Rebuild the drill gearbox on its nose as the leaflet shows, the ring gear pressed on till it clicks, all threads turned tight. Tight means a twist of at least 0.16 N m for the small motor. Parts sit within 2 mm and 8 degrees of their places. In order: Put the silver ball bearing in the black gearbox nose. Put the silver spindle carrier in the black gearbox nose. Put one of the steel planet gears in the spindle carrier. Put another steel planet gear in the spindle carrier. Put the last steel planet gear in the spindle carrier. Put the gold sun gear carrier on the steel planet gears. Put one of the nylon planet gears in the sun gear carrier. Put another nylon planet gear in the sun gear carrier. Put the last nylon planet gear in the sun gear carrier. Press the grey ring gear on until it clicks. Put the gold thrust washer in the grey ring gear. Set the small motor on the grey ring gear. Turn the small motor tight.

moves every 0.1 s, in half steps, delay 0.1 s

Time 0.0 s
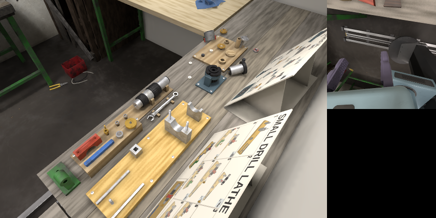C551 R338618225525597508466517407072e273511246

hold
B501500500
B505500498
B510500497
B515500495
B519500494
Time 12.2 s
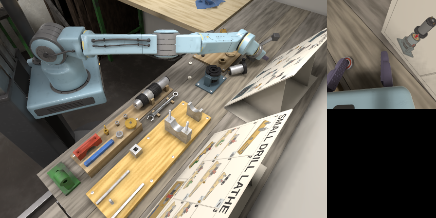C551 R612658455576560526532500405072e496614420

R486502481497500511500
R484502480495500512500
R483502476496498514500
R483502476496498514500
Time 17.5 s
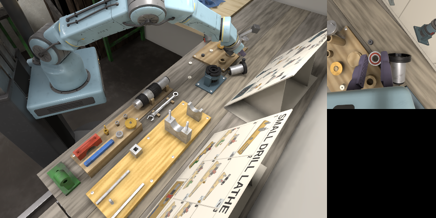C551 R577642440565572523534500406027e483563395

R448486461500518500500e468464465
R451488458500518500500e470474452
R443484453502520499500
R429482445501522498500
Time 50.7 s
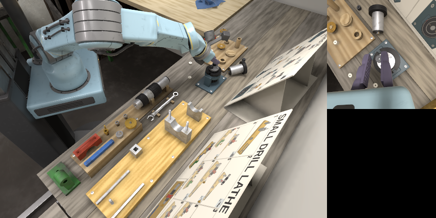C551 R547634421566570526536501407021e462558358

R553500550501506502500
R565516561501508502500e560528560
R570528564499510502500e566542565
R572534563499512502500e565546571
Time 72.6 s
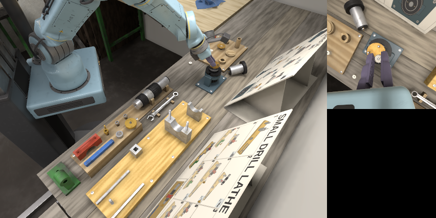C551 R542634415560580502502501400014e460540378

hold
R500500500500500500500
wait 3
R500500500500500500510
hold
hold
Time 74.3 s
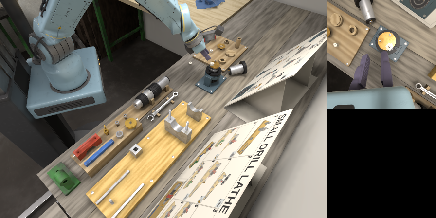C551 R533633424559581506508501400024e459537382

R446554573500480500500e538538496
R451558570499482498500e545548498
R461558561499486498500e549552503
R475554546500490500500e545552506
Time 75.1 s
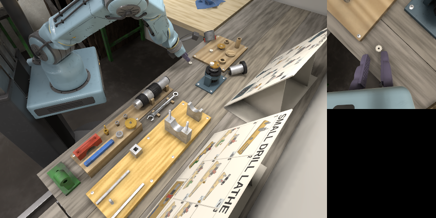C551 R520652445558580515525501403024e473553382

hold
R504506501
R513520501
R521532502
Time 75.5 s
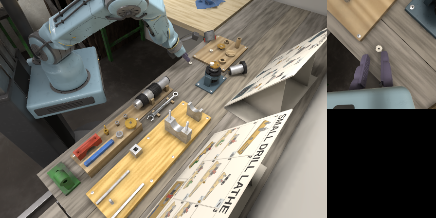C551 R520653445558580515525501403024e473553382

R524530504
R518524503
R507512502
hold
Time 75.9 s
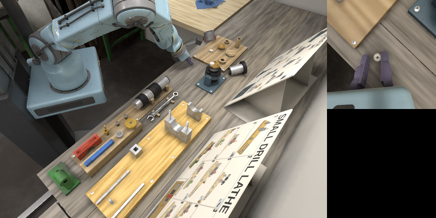C551 R524659446558580515525501403024e478560383

R500500500
hold
R500500500500500500488
hold
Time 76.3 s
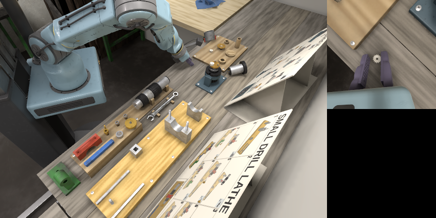C551 R525659446558580515525501403021e478560383

hold
R500500500500500500496
hold
hold
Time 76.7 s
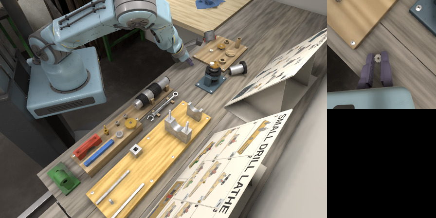C551 R524659446558580515525501403014e478560383

R500498500
R500492500
R501480498
R507460488
R514442475e462448492
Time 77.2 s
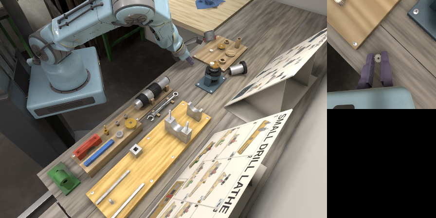C551 R525655445558580515525501403014e475555383

R524428458500504500500e449436489
R532424443e442432493
R538424435500504500500e440434500
R543428430500506500500e444440507
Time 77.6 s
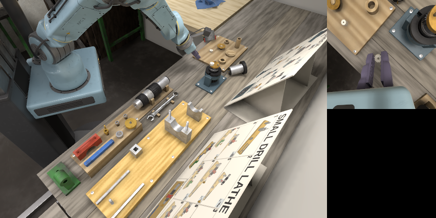C551 R530641436558580514523501403014e467545382

R543440432e458456512
R543456438500504500500e475474507
R537484452e495498497
R529504469e510512491
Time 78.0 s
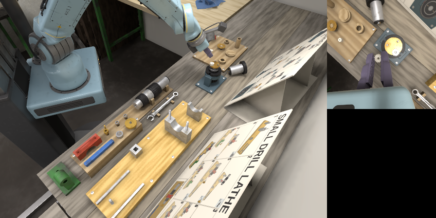C551 R540630421559580513519501402014e457535383

R515508486498500501500e509510493
hold
hold
hold
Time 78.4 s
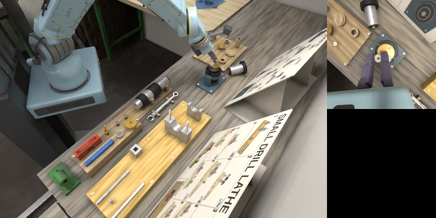C551 R542631419558580512519501402014e458537382

R502502501
R506502500
R508504500
R511504501
R511506501
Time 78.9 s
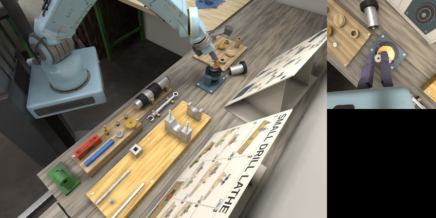C551 R544631419558580512519501402014e460538382

R509506502
R504506501
R502506499
R500508500
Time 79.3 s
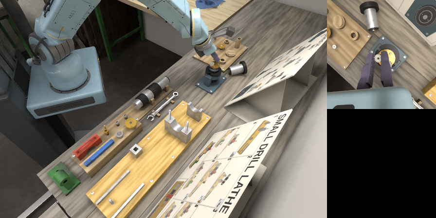C551 R545632419558580512519501402014e461539382

R500510500
R500512500
R500510500
R500508500
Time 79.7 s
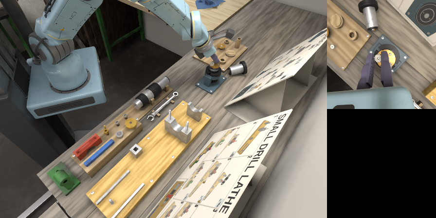C551 R545635419558580512519501402014e462540382

hold
hold
R500500500
hold
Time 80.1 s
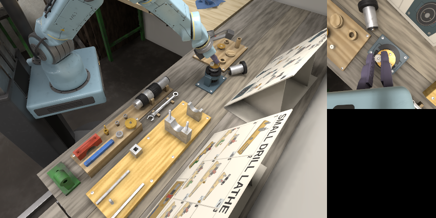C551 R545635419558580512519501402014e462540382

hold
hold
R500500500500500500510
hold
hold
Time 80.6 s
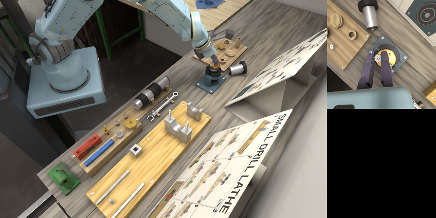C551 R545635419558580512519501402017e462540382

hold
hold
R502490499
R502480499
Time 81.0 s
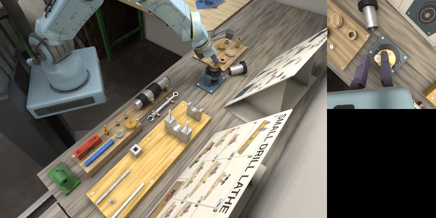C551 R545634419558580512519501402024e462540382

R499476517
R498480538500498500500
R497496563501496498500
R497512580501494498500e523510531
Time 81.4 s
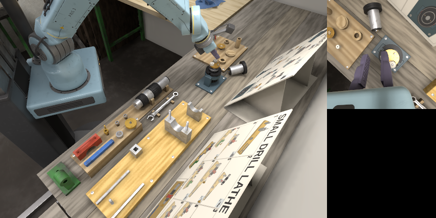C551 R545630425559580513520501402024e462537387

R497526588501492498500e534524526
R499532587501492496500e540532526
R498538590501490496500e544540525
R499542585501490498500
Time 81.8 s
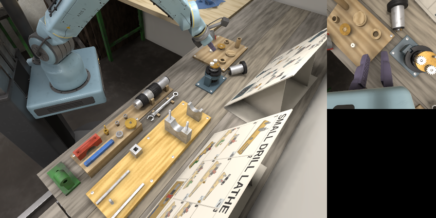C551 R544636444560578517526501403024e470544393

R501544579501492498500
R503544572501494496500
R505542555501496498500
R508538535
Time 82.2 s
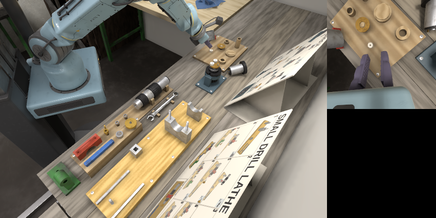C551 R545644458560577520531501405024e477552398

R505522517
hold
R500500500
hold
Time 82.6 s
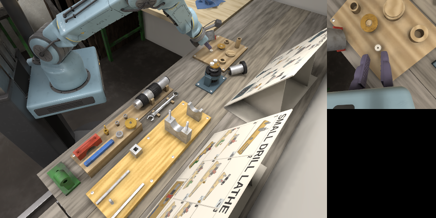C551 R546649463560577521532501405024e481557401

R502502501
R511512503
R523528508
R525532510499498498500
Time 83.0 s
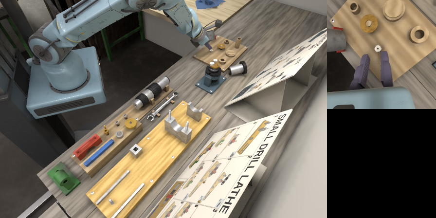C551 R547651464560577521532501405024e483560402

R521528507e517534501
R511516503500500500500e512524499
Re504508499
hold
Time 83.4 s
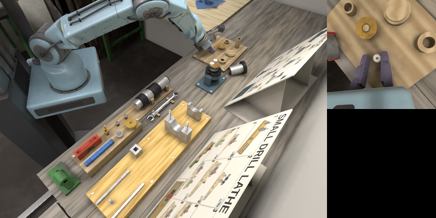C551 R551656465560577521532501405024e485565402

hold
R500500500500500500488
R500500500
hold
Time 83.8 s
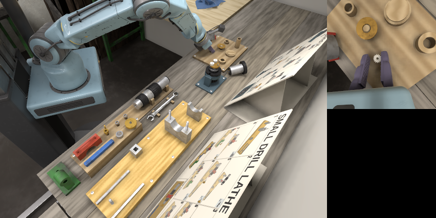C551 R551656465560577521532501405016e485565402

R500500500500500500496
hold
hold
hold
R500494500
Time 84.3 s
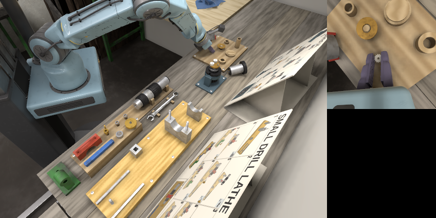C551 R551656465560577521532501405014e485565402

R499486498
R499470488500504500500
R497456474501510502500
R490448457499520504500
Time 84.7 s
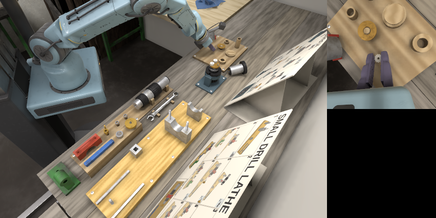C551 R551651464561577520530501405014e484561402

R488448441499528504500
R487452437499534504500
R489460437499536504500e468456496
R490466441499536502500
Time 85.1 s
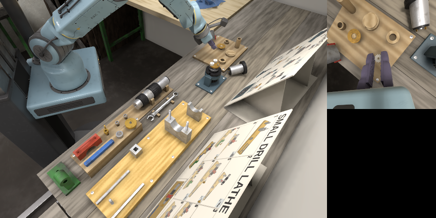C551 R548640450561579505506501400014e474547402

R489468439499534502500
R487470439498534501500
R489470437500536500500
R489472437499536498500
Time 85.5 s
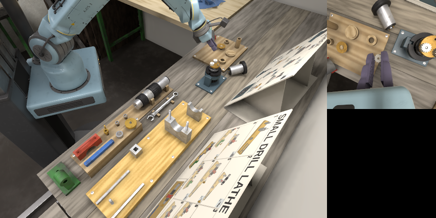C551 R546633436560579488480501402014e468540402

R489474430497534497500e476476494
R490478428497532497500e480482489
R491484424499530496500
R496500439499520496500
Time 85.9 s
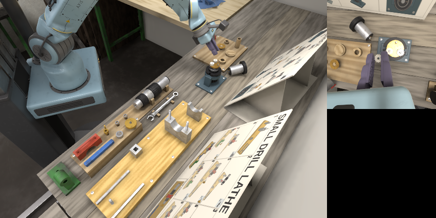C551 R544628421557578473456501410014e463535400

R500512456499510498500
R502514479500504500500
hold
R500500500
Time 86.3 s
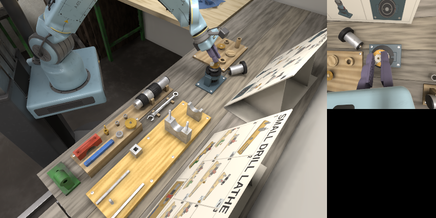C551 R544630415556577470452501412014e464536399

hold
hold
R503502497
R507504496
R509506493
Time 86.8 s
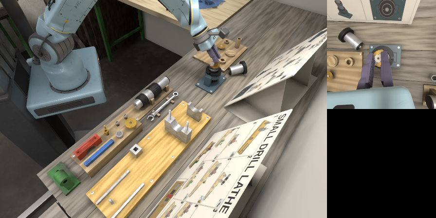C551 R544631414556577470452501412014e464536399

R507506494
R507506494
R507506496
R503506497
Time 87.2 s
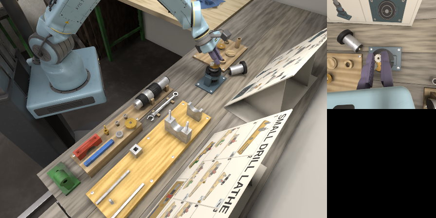C551 R546632413556577470452501412014e465538398

R500506500
R500508500
R500510500
R500510500
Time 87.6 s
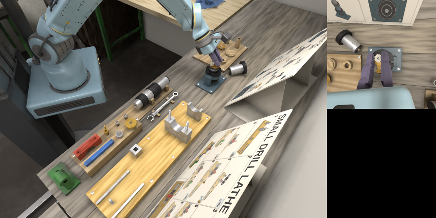C551 R546634413556577470452501412014e466539398

R500510500
hold
hold
R500500500
hold
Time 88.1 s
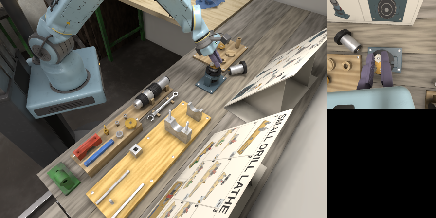C551 R546635413556577470452501412014e467539398

hold
hold
R500500500500500500510
R500500500500500500507
hold
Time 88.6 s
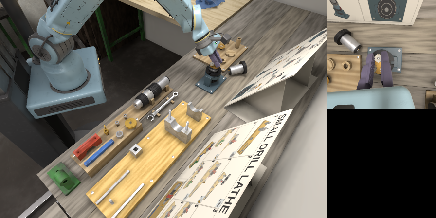C551 R546635413556577470452501412018e466539398

hold
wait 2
R499498498
R499490498
R498482501
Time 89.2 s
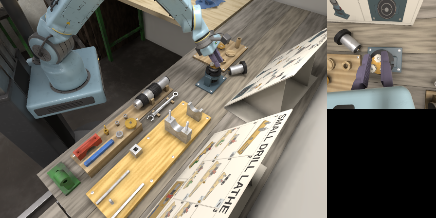C551 R546634413556577470452501412021e466539398

R498484501
R500494500
hold
hold
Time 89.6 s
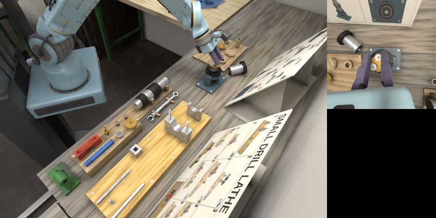C551 R546632413556577470452501412021e465537398

R498488521498502501540
R498476544498504499540
R496480574495506497540
R494494589493510496533e517508568
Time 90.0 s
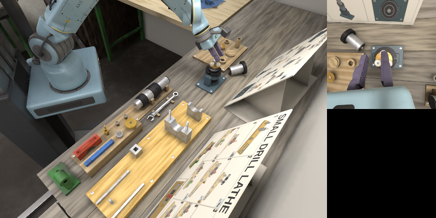C551 R545629419556576468450500413038e465536405

R494504599490514494500e524520578
R493510602490516493500e527526588
R494514599488516493500e524532593
R493516602488516493500e521538598
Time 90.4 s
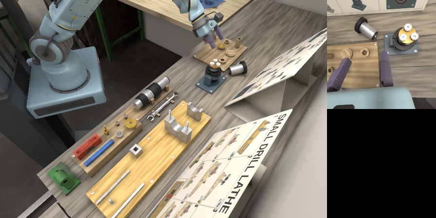C551 R544630440555571457441496419065e470541424

R493518602488516493500e517544599
R494518597487516491500e513550600
R494522597487516491500e509558601
R494524599487514491500e506566602
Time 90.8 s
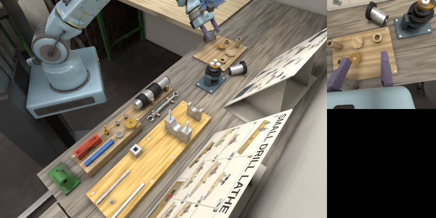C551 R542634462553563444432493427065e473552445

R495526601487514491500e499572600
R496528597490512493500e498580596
R496530590490510493500e495584587
R498534584492510494500
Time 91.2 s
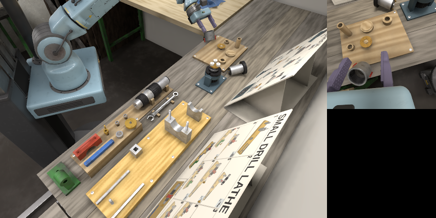C551 R541639481551556434425491435065e473565461

R501536564495506495500
R505534540497502497500
R505520517
R502506506500500500500
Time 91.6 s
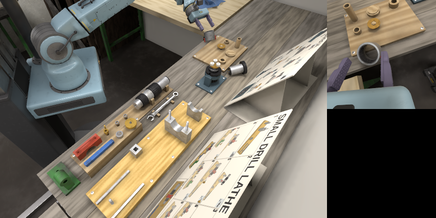C551 R542647495549551429421491439065e472583475

hold
hold
R512510482498500499500
R521518469
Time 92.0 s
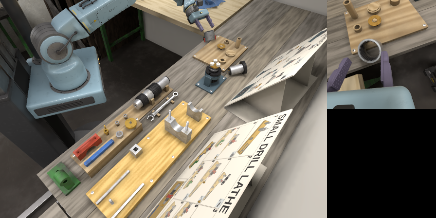C551 R542647495549551429421491439065e472583475

R522522467
R516516475498500501500
R509510487
R505506495
